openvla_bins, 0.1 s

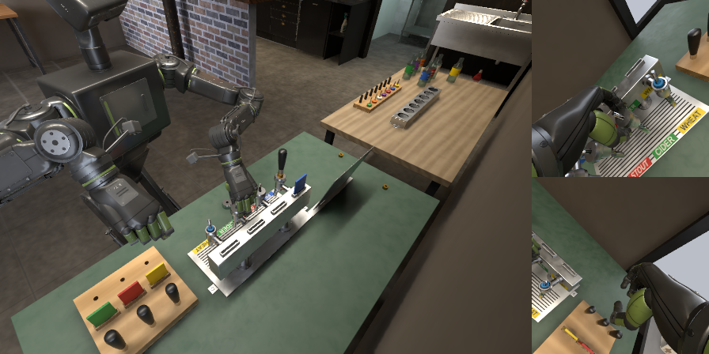R -225 110 532, -2 73 69, 86 37 -36, 15, tips 17 26 106, 17 68 108, 6 43 74, -10 41 66, -22 39 59. L -84 94 808, -4 72 69, -53 -60 60, 34, tips 16 -22 124, 24 -72 125, 6 -69 124, -9 -40 64, -22 -39 58. Base. Camera 1590, 3 -73 -69

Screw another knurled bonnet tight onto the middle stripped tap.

128 128 128 128 128 128 41 128 128 128 128 128 128 128 128 128 128 128 128 128 128 128 128 128 128 126 154 151 49 128 128 128 128 128 128 128 129 128 128 128 127 128 128 128 128 128 128
